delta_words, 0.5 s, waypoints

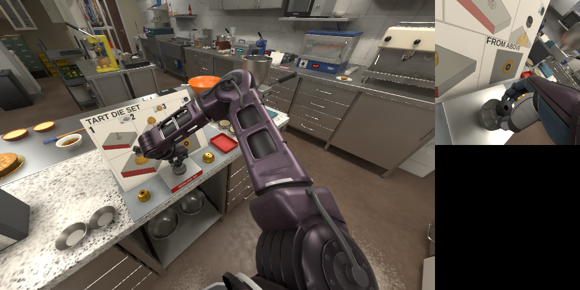R -161 445 407, -1 100 0, 32 0 95, 27, tips 13 19 105, 20 59 105, 5 60 106, -8 34 55, -18 33 49. Base. Head -43 41. Camera 534, 0 65 76, 100 0 0

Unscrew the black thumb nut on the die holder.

R up 1 away 1 ccw 7 close 20t504531488i498485495m499484493r500500497l501500498 B500500500
